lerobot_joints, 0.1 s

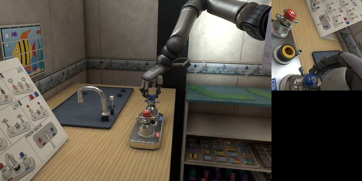R joints 130 57 25 126 45 34 -104, 458 -166 108, 0 0 -100, 97 26 0, 22, tips 13 21 105, 20 56 106, 5 56 106, -8 34 55. Torso joints 826. Base. Camera 626 705 396, -12 -95 -29, -99 12 1
{"j1.pos": 129.9, "j2.pos": 56.7, "j3.pos": 25.4, "j4.pos": 125.9, "j5.pos": 44.9, "j6.pos": 33.9, "j7.pos": -103.9, "grip.pos": 27, "thumb_x.pos": 13.0, "thumb_y.pos": 21.4, "thumb_z.pos": 104.8, "index_x.pos": 20.0, "index_y.pos": 55.6, "index_z.pos": 106.0, "middle_x.pos": 5.4, "middle_y.pos": 55.7, "middle_z.pos": 105.7, "ring_x.pos": -8.1, "ring_y.pos": 33.9, "ring_z.pos": 55.1, "t1.pos": 825.5, "forward.pos": 0.0, "left.pos": 0.0, "turn_left.pos": 0.0}

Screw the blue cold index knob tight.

{"j1.pos": 123.6, "j2.pos": 52.7, "j3.pos": 33.9, "j4.pos": 128.1, "j5.pos": 44.1, "j6.pos": 54.4, "j7.pos": -79.4, "grip.pos": 6, "thumb_x.pos": 14.0, "thumb_y.pos": 35.8, "thumb_z.pos": 100.2, "index_x.pos": 19.0, "index_y.pos": 47.6, "index_z.pos": 103.4, "middle_x.pos": 4.9, "middle_y.pos": 49.3, "middle_z.pos": 102.6, "ring_x.pos": -8.1, "ring_y.pos": 33.9, "ring_z.pos": 53.1, "t1.pos": 825.5, "forward.pos": 0.0, "left.pos": -0.1, "turn_left.pos": 0.0}
